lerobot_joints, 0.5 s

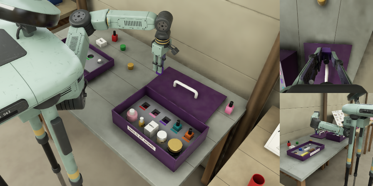R joints -51 105 79 106 73 96 23, 694 -31 91, 0 1 -100, 99 17 1, 27. Torso joints 573. Base. Camera -52 -684 914, 48 51 -71, 74 -68 1
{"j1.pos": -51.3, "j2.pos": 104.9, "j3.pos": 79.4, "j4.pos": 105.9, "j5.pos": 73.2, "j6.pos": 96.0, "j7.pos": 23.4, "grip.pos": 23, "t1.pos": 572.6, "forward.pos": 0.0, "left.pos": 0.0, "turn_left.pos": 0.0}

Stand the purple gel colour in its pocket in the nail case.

{"j1.pos": -44.5, "j2.pos": 109.9, "j3.pos": 73.9, "j4.pos": 114.3, "j5.pos": 65.4, "j6.pos": 95.7, "j7.pos": 9.4, "grip.pos": 18, "t1.pos": 572.6, "forward.pos": -0.1, "left.pos": 0.0, "turn_left.pos": 0.0}
